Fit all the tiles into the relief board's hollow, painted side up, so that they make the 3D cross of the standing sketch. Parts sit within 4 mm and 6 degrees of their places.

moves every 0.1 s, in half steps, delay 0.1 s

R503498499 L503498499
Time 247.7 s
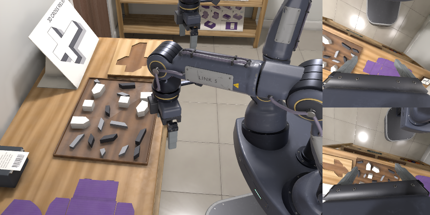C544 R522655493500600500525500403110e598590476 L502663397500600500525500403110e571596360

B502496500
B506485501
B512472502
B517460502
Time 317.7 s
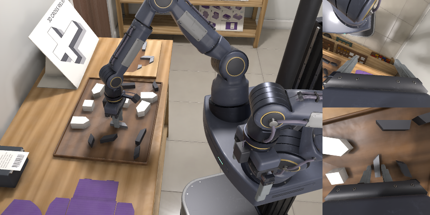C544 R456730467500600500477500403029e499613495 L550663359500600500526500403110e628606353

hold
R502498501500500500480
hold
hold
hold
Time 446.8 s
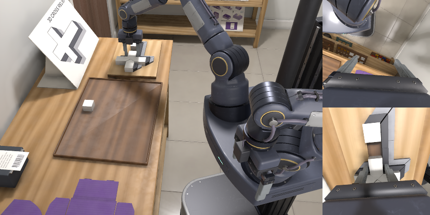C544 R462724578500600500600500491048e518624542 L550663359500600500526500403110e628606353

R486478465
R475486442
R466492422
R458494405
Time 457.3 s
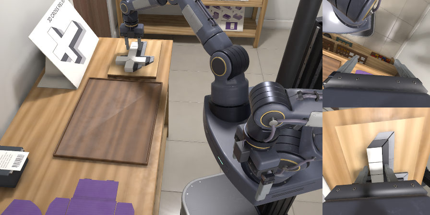C544 R463724592501600500600499491048e518630547 L550663359500600500526500403110e628606353

R485440467500500500540
R475446449500500500540
R469452433500500500540
R464456426500500500540
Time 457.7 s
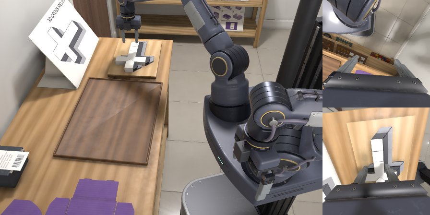C544 R459710585500600500600500491059e519623542 L551663359500600500526500403110e628606353

R459458415500500500536
R458464412
R459468415
R459472415
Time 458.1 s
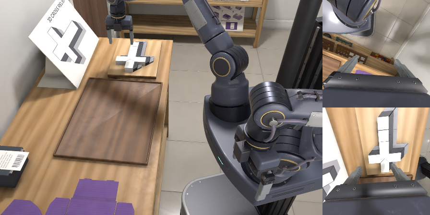C544 R450701567500600500600500491092e517617535 L551663359500600500526500403110e628606353

R461476419
R465480428
R472486440
R478490456
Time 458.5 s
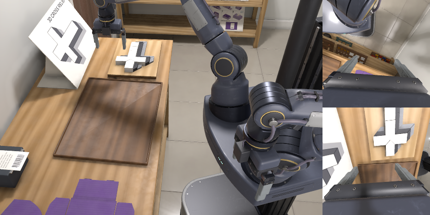C544 R441696550500600500600500491110e513615529 L550663359500600500526500403110e628606353

R488492474
R496496488
hold
hold
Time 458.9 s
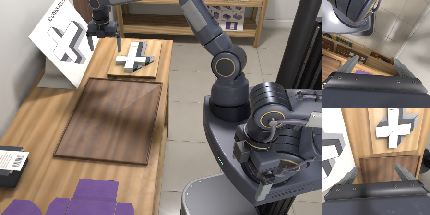C544 R438695543500600500600500491110e511615526 L550663359500600500526500403110e628606353

hold
hold
hold
hold
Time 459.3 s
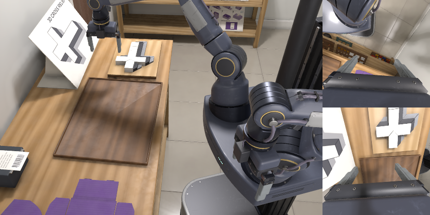C544 R438695543500600500600500491110e511615526 L550663359500600500526500403110e628606353

hold
R502498501
hold
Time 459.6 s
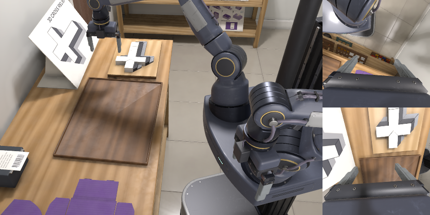C544 R438695543500600500600500491110e511615526 L550663359500600500526500403110e628606353

hold
R503498499
done
